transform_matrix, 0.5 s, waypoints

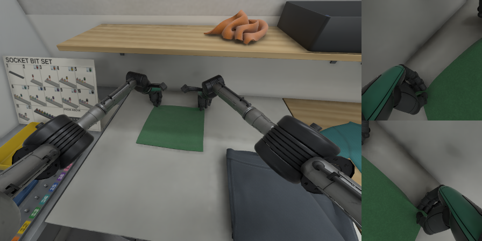R 710 -4 813, -3 0 -100, 99 15 -3, 3, tips 16 43 119, 20 60 123, 4 63 123, -12 64 122, -28 66 109. L 716 227 813, -4 1 -100, -99 16 4, 6, tips 16 -41 120, 20 -60 123, 4 -65 124, -13 -63 122, -27 -66 109. Base. Head 8 38. Camera 139 12 1296, 70 11 -71, 14 -99 -2
right matrix: -0.148 0.988 -0.033 0.710 0.989 0.148 -0.001 -0.004 0.004 -0.033 -0.999 0.813; gripper: 0.003; thumb: 0.016 0.043 0.119; index: 0.020 0.060 0.123; middle: 0.004 0.063 0.123; ring: -0.012 0.064 0.122; little: -0.028 0.066 0.109
left matrix: -0.159 -0.987 -0.035 0.716 -0.987 0.158 0.010 0.227 -0.004 0.036 -0.999 0.813; gripper: 0.006; thumb: 0.016 -0.041 0.120; index: 0.020 -0.060 0.123; middle: 0.004 -0.065 0.124; ring: -0.013 -0.063 0.122; little: -0.027 -0.066 0.109
base: 0.000 0.000 0.000
head: 0.140 0.662

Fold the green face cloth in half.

right matrix: -0.139 0.989 -0.042 0.704 0.990 0.139 -0.002 -0.006 0.004 -0.041 -0.999 0.809; gripper: 0.000; thumb: 0.019 0.067 0.108; index: 0.020 0.043 0.118; middle: 0.005 0.052 0.121; ring: -0.012 0.058 0.122; little: -0.028 0.060 0.109
left matrix: -0.158 -0.987 -0.027 0.710 -0.987 0.158 0.009 0.228 -0.005 0.028 -1.000 0.809; gripper: 0.000; thumb: 0.019 -0.066 0.109; index: 0.020 -0.044 0.118; middle: 0.004 -0.054 0.121; ring: -0.013 -0.059 0.122; little: -0.028 -0.061 0.109
